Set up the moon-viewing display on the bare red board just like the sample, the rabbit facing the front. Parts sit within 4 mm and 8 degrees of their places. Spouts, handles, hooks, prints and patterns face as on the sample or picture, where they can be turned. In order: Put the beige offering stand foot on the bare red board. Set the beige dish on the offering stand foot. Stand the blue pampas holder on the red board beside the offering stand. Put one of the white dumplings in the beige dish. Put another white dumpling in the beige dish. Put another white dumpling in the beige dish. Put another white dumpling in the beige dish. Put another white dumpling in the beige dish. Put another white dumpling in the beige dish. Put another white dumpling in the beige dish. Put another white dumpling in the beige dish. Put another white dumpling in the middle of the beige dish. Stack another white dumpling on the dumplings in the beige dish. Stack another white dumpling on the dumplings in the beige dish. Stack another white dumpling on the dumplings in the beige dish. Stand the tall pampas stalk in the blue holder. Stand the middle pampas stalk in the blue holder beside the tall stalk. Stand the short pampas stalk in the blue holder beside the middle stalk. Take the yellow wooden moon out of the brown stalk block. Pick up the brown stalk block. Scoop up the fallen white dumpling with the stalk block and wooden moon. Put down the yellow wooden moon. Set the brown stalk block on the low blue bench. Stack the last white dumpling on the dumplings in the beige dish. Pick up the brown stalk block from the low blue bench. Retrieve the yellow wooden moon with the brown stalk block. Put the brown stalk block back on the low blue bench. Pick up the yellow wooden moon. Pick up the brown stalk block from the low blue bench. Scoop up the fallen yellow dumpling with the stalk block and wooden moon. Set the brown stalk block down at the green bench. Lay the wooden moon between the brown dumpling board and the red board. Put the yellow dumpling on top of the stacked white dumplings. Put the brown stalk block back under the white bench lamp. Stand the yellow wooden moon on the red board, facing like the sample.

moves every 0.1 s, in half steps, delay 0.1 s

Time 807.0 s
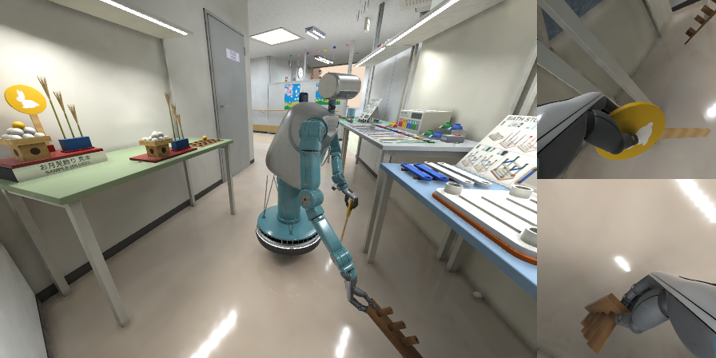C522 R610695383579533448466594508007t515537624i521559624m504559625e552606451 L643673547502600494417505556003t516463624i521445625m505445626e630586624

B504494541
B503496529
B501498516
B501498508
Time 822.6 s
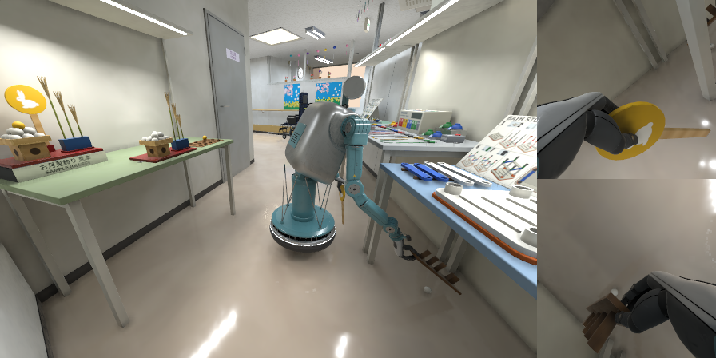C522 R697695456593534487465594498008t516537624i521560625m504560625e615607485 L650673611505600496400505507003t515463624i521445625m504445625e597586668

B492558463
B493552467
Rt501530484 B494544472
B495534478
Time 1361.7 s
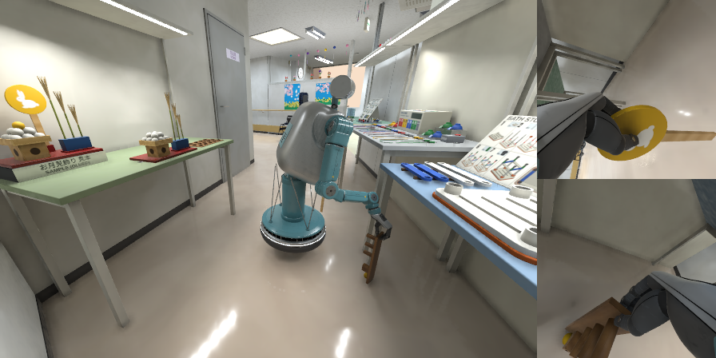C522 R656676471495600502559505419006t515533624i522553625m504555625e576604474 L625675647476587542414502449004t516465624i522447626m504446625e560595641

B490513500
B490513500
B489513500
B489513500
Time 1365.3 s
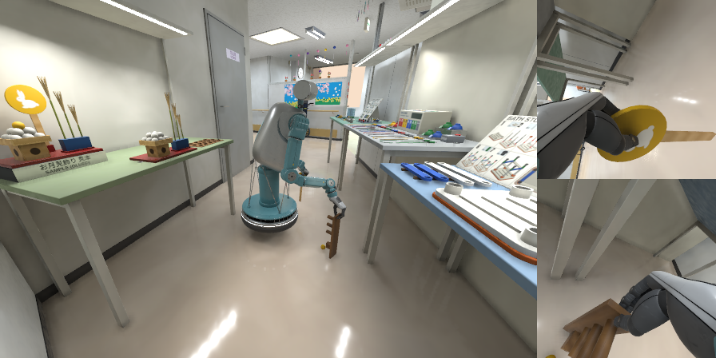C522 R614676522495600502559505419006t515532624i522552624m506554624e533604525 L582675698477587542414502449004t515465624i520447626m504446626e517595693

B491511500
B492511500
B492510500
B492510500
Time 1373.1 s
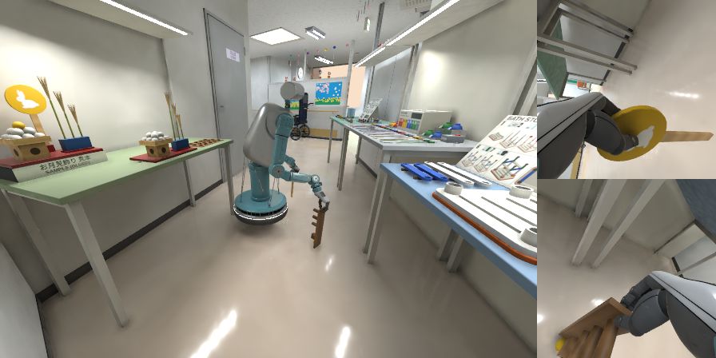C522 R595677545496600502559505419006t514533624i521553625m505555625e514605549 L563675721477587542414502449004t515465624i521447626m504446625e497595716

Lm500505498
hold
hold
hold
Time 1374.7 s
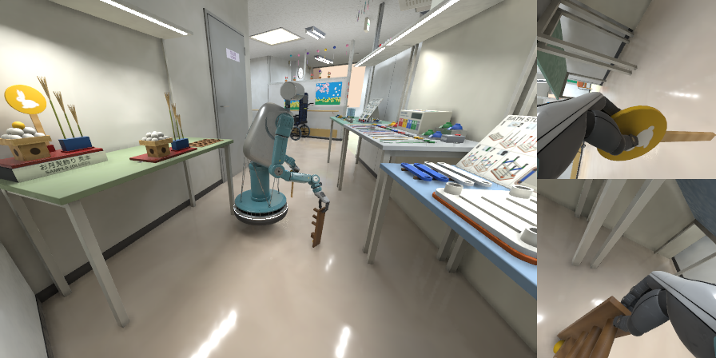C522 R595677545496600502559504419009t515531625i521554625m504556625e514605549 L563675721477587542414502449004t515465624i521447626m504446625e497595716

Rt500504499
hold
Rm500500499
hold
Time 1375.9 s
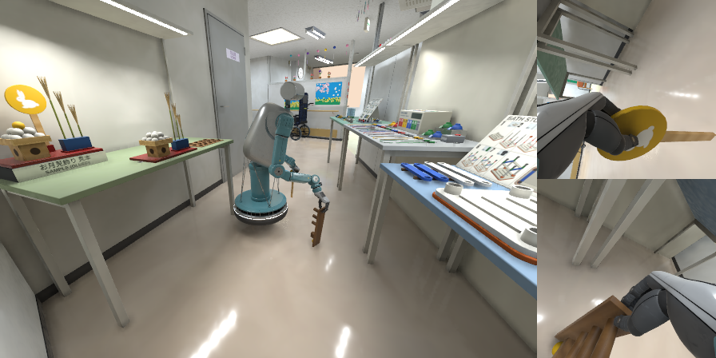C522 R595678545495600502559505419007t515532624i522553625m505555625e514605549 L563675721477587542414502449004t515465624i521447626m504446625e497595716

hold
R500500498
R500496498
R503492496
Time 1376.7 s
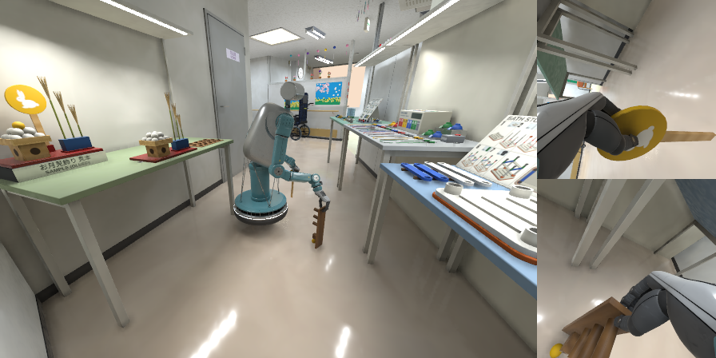C522 R596675544495600502559504419007t514532624i521553625m504555625e514604548 L564675721477587542414502449004t515465624i521447626m504446625e497595716

R505464493
R505464493
R505468493
R503472495
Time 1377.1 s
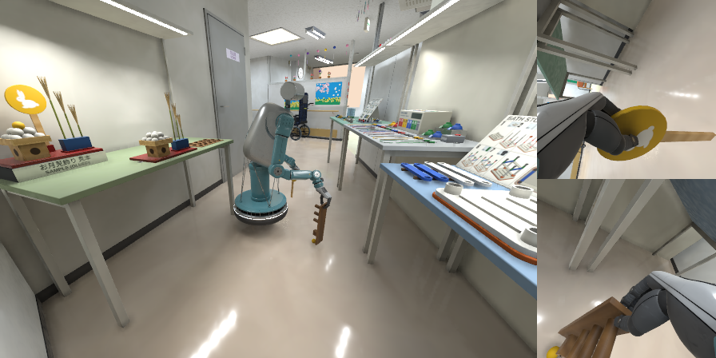C522 R597667543495600502559505419007t514532624i521553625m504555625e513604547 L564675721477587542414502449004t515465624i521447626m504446625e497595716

R503480496
hold
R502496500
Rm501494497
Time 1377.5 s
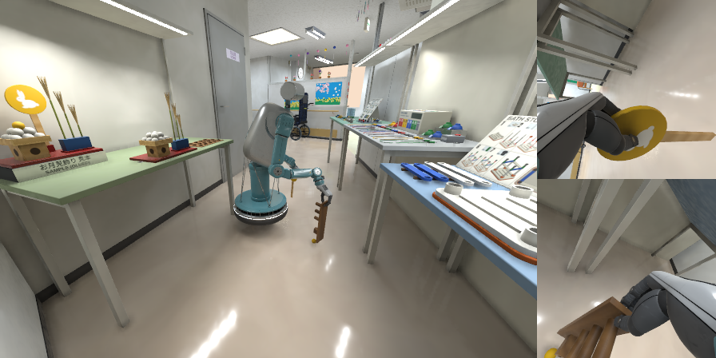C522 R597663542495600502559504419007t514532624i521553625m504555625e513604546 L564675721477587542414502449004t515465624i521447626m504446625e497595716

hold
hold
Lm501506497
hold
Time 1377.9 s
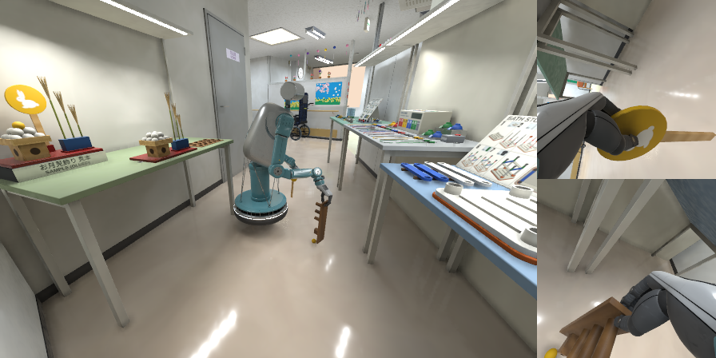C522 R598663542495600502559504419007t514532624i521553625m504555625e514604546 L564675721477587542414502449004t515465624i521447626m504446625e497595716

hold
B500501498
B501504493
B503508485
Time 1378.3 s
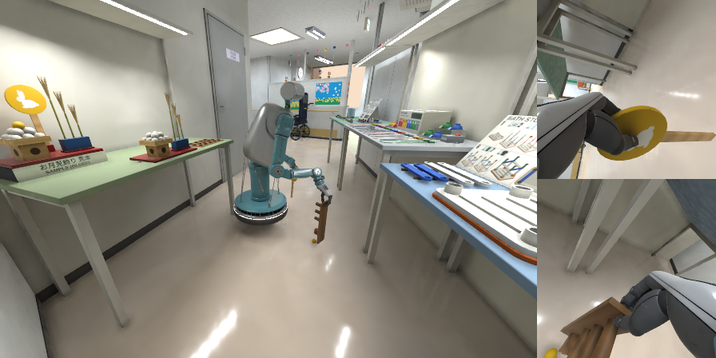C522 R597663542495600502559504419007t514532624i521553625m504555625e513604546 L564675721477587543414502449004t515465624i521447626m504446625e498595716

B505513477
B506517469
B508521462
B510525455
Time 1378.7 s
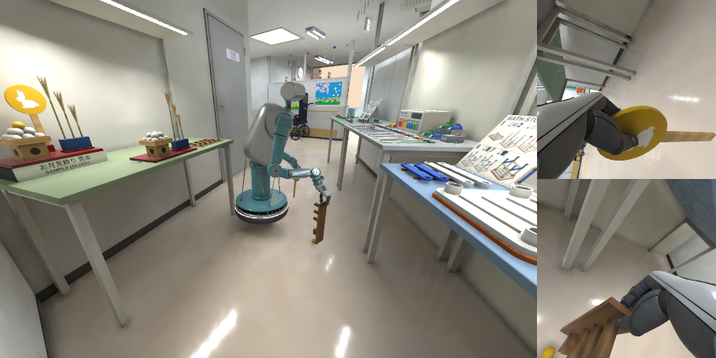C522 R594663539496600503553505415007t514532624i521553625m504555625e510604549 L572675720479587544411502455004t515465624i521447626m504446625e506595720

B511528449
B512531442
B513534437
B515536432
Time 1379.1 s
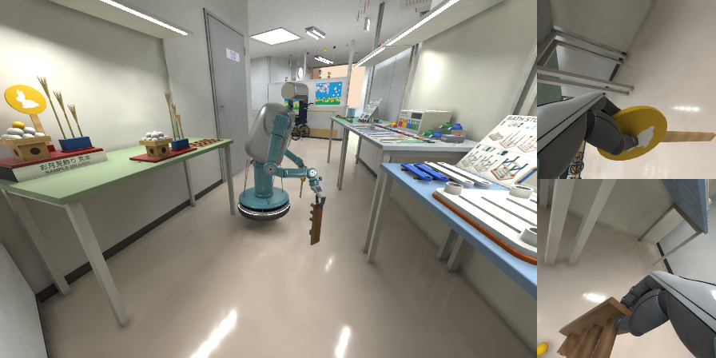C522 R584663535496600503539505408007t514532624i521553625m504555625e503604558 L590675717487587547405502469004t515465624i521447626m504446625e525595727

B516538428
B517540425
B517542422
B518543420
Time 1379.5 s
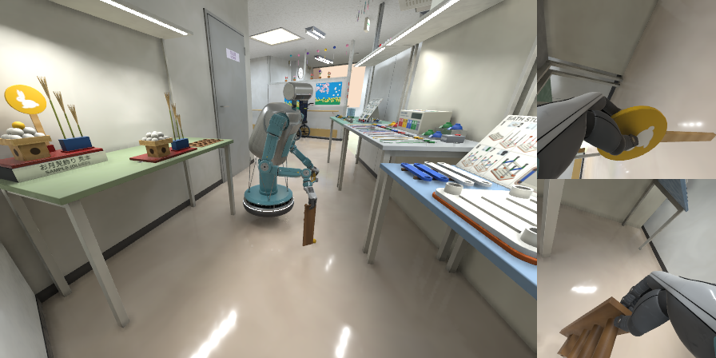C522 R570663532497600504518505402007t514532624i521553625m504555625e495604571 L616675708497587549400502490004t515465624i521447626m504446625e554595732

B518544419
B519544418
Rt503519494 B519544418
B518543420
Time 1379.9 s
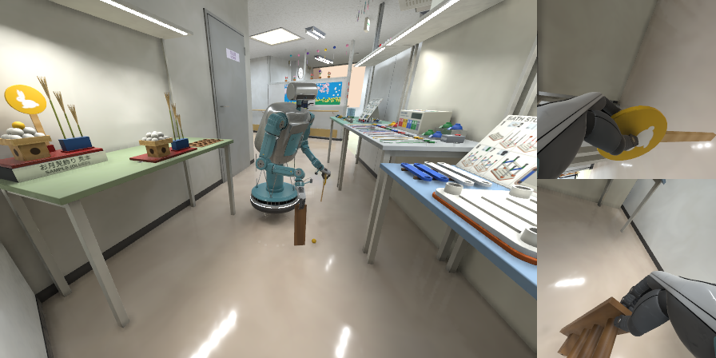C522 R553663532498600505494505400007t514532624i521553625m504555625e491604588 L641675691509587548401502515004t515465624i521447626m504446625e587595729

Lt501485495 B517542422
B517540424
B516539427
B515537432
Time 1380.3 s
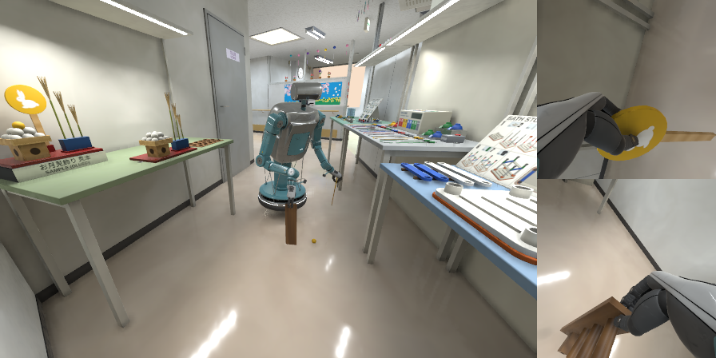C522 R537663536499600505470505405007t515532624i521553625m504555625e490604606 L661675669520587544408502539004t515465624i521447626m504446625e618595719

B514534437
B513531442
B511528447
B509525454
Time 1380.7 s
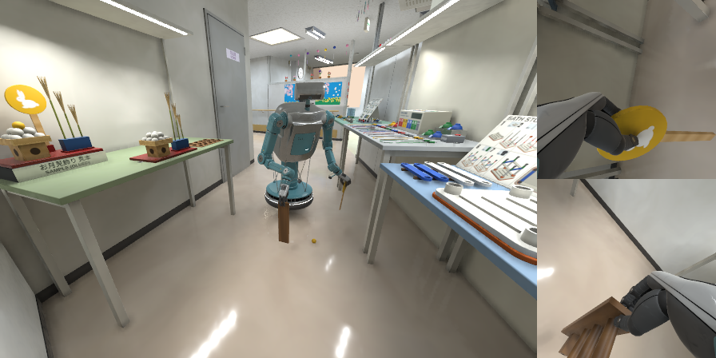C522 R525663541500600505452505413007t515532625i521553625m504555625e493604619 L673675648529587539417502556004t515465624i521447626m504446625e640595706

B508521461
B506517468
B505513476
B503509484
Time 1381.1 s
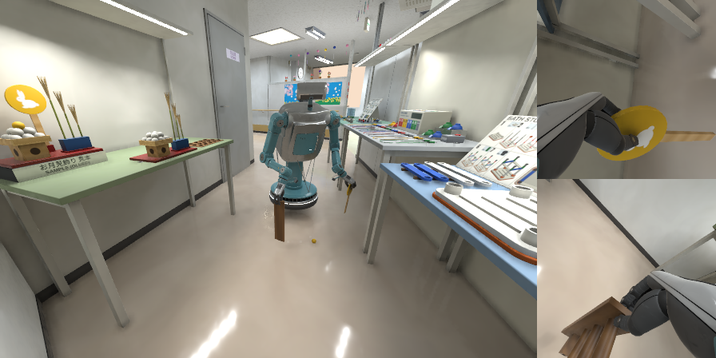C522 R518663546501600505441505419007t515532625i521553625m504555625e496604628 L678675634533587536425502566004t515465624i521447626m504446625e653595695

B502505491
hold
hold
hold
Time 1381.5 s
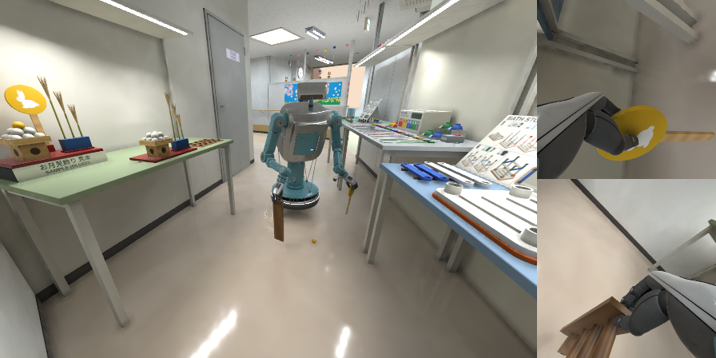C522 R516663548501600505438505421007t515532625i521553625m504555625e497604630 L679675630534587534427502568004t515465624i521447626m504446625e656595692

R510498500500496500500
R524498501500490500500
R539498500500482500500
R549498500500478500500
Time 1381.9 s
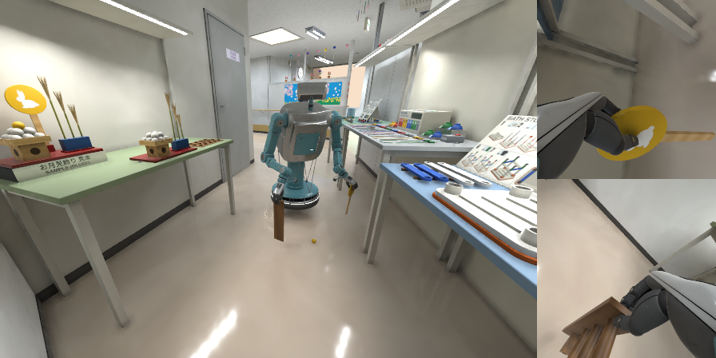C522 R519663548501600505441504419007t515532625i521553625m504555625e498604630 L679675630534587534427502568004t515465624i521447626m504446625e656595692

R553498498500476500500
R555498499500476500500
R555498499500476500500
R555498501498476500500
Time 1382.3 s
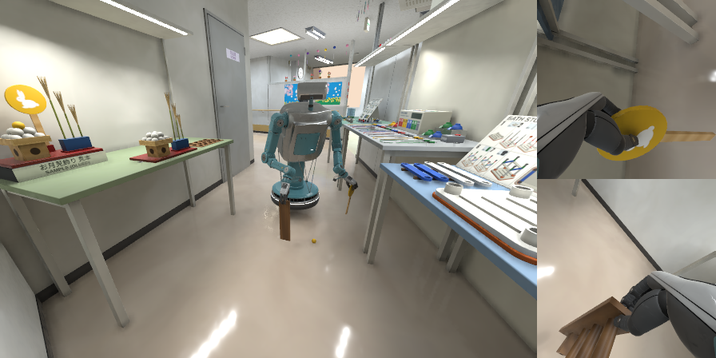C522 R530663548499600505455504411007t515532625i521553625m504555625e500605628 L679675630534587534427502568004t515465624i521447626m504446625e656595692

R553498500498476500500
R553500500500476500500e504502482
R555500499500476500500
R555498499500474500500
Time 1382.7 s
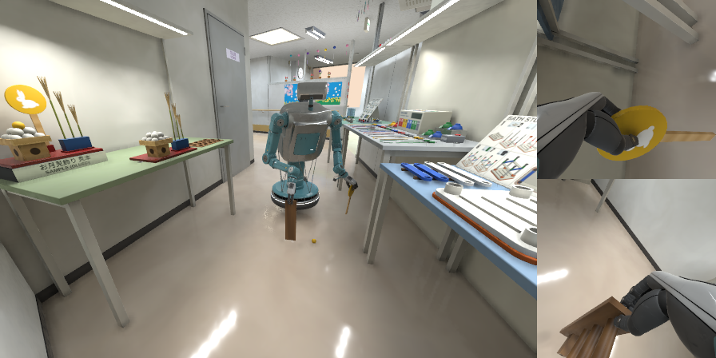C522 R541664548498600504472503404007t515532625i521553625m504555625e502605626 L679675630534587534427502568004t515465624i521447626m504446625e656595692

R555498501500474500500
R553498498500476500500
R553498500500476500500
R555498499500476498500
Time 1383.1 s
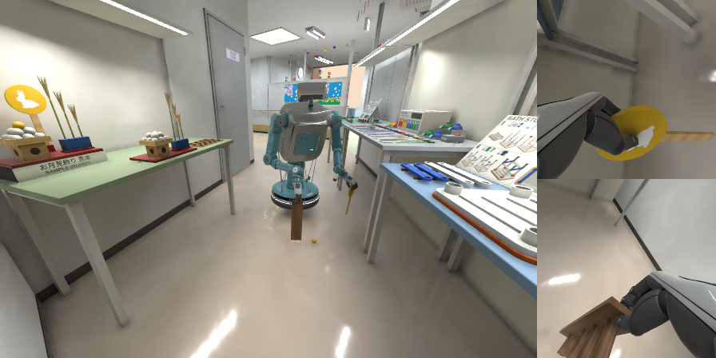C522 R553664548497600503490503401007t515532625i521553625m504555625e504606622 L679675630534587534427502568004t515465624i521447626m504446625e656595692

R555498499500476498500
R555498499500476500500e513502474
R555498501500476500500e507500465
R553498500500476500500e504498458
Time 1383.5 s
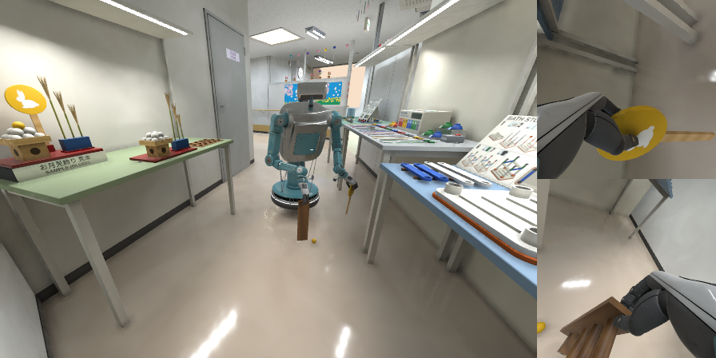C522 R564664548497600502508503400007t515532625i521553625m504555625e508607617 L679675630534587534427502568004t515465624i521447626m504446625e656595692

R553498498500476500500e510496461
R553498498500476500500e518498469
R555498501500476500500e522498474
R555498501500476500500
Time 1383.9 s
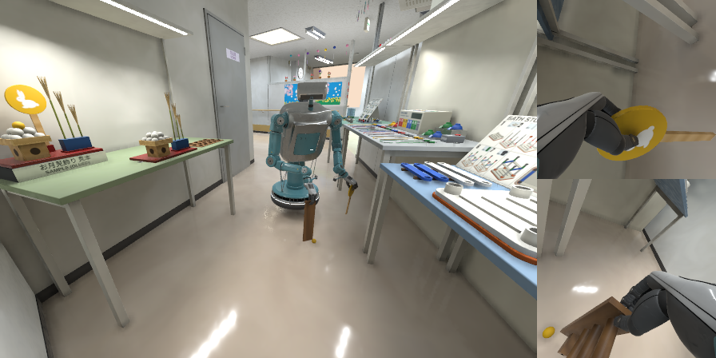C522 R576664547496600502525503403007t515532625i521553625m504555625e510606610 L679675630534587534427502568004t515465624i521447626m504446625e656595692

R555498501500476500500
R555498499500476500500
R553500498500476500500
R547504499498478500500
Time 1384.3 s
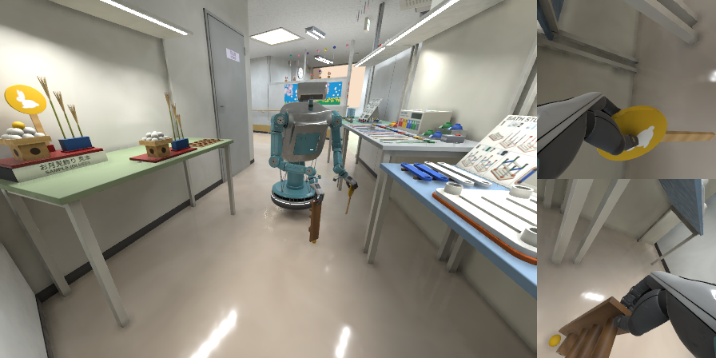C522 R588664548495600500542503409007t515532625i521553625m504555625e516606605 L679675630534587534427502568004t515465624i521447626m504446625e656595692

R532516502500484498500
R516530503500492498500
R504536503
R502534502
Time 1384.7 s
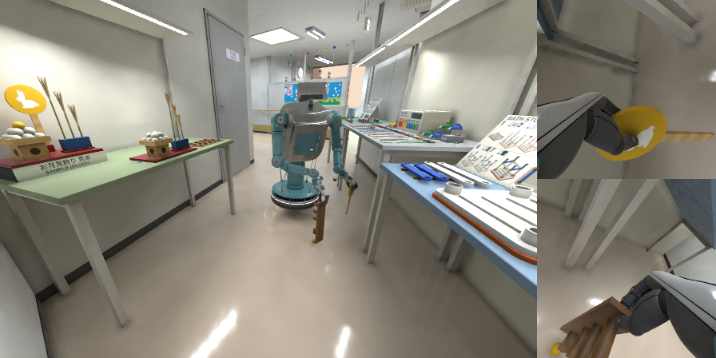C522 R595668548495600500552502415007t515532625i521553625m504555625e520605602 L679675630534587534427502568004t515465624i521447626m504446625e656595692

R500530502
R498524502
R498512502
hold
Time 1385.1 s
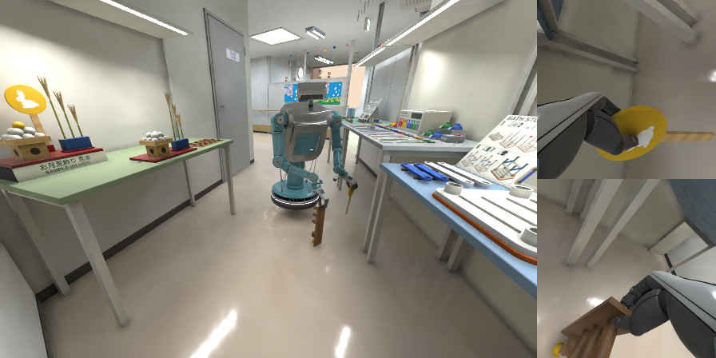C522 R595675548496600499552502415007t515532625i521553625m504555625e522605603 L679675630534587534427502568004t515465624i521447626m504446625e656595692

hold
hold
Lt502484495
R500498500500500502500
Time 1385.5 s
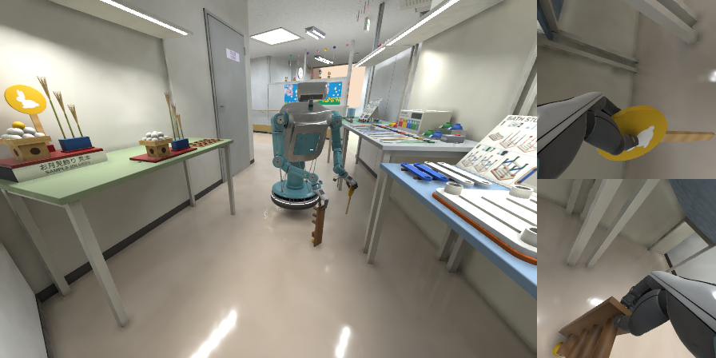C522 R594675548496600499552502415007t515532625i521553625m504555625e522605603 L679675630534587534427502568004t515465624i521447626m504446625e656595692

R500498498
R500498498
hold
hold
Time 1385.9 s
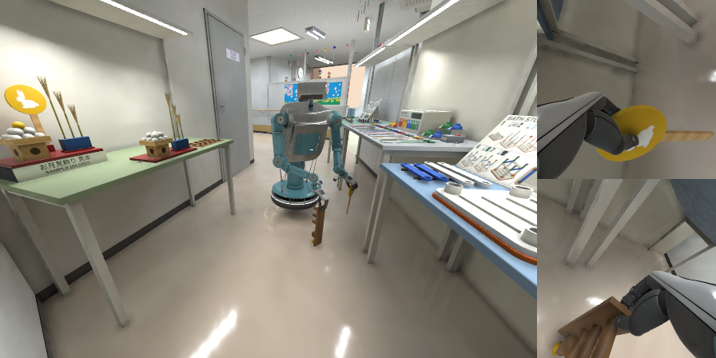C522 R594675548495600499552502415007t515532625i521553625m504555625e522605603 L679675630534587534427502568004t515465624i521447626m504446625e656595692

R495500505498498500500
R489500512
R487500514498498502500
R489500512
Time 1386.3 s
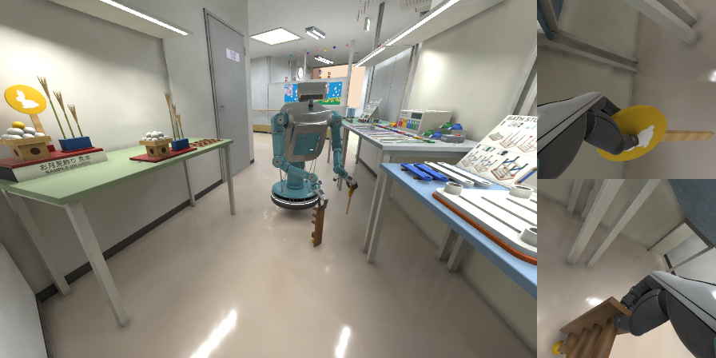C522 R593675549495600498553501415007t515532625i521553625m504555625e521605604 L679675630534587534427502568004t515465624i521447626m504446625e656595692

R492500509
R495498505498500500500
R497498504
R499500504
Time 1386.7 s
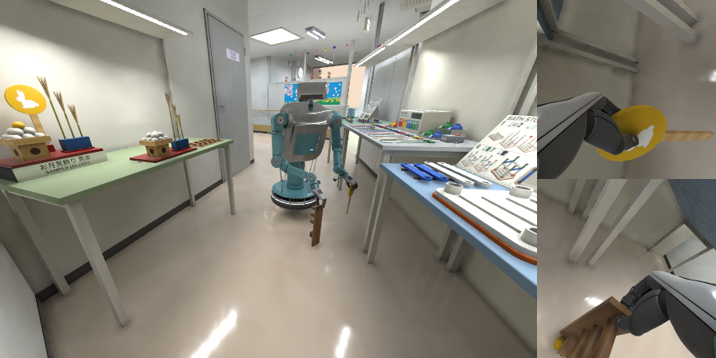C522 R592676551495600497554500416007t515532625i521553625m504555625e519606605 L679675630534587534427502568004t515465624i521447626m504446625e656595692

hold
R500498502
hold
hold
